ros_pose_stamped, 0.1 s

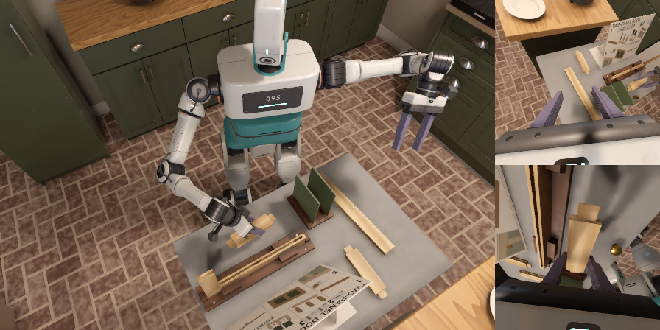R 454 -110 91, -10 48 -87, -89 -44 -14, 49. L 371 395 350, 49 -24 -84, 4 -95 30, 73. Base. Camera 903 -194 1171, -55 7 -83, 16 99 -2
right_pose: {position: {x: 0.4537, y: -0.1096, z: 0.0909}, orientation: {x: -0.831, y: 0.495, z: 0.169, w: 0.187}}
right_gripper: {position: 0.0495}
left_pose: {position: {x: 0.3711, y: 0.3946, z: 0.3503}, orientation: {x: 0.957, y: 0.059, z: 0.247, w: 0.143}}
left_gripper: {position: 0.0735}
base: {forward: 0.0000, left: 0.0000, turn_left: 0.000}

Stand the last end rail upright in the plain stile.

right_pose: {position: {x: 0.4571, y: -0.1025, z: 0.1091}, orientation: {x: -0.863, y: 0.446, z: 0.116, w: 0.206}}
right_gripper: {position: 0.0394}
left_pose: {position: {x: 0.3707, y: 0.3945, z: 0.3505}, orientation: {x: 0.957, y: 0.059, z: 0.247, w: 0.143}}
